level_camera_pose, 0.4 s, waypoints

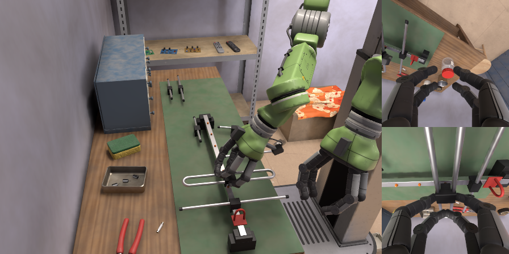R 81 571 591, -51 86 -7, 14 0 -99, 31, tips 18 -22 145, 18 25 145, -18 4 145, -18 -4 145. L 245 474 416, -34 91 -25, 59 0 -81, 30, tips 19 23 147, 18 -23 146, -18 -22 146, -18 22 146. Base. Camera 683, 0 58 81, 100 1 0
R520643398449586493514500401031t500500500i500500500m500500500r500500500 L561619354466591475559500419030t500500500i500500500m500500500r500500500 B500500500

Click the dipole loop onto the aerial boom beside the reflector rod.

R520646398449586493514500401016t500538479i500447463m500453455r500547455 L562619354466591475559500419030 B500499500
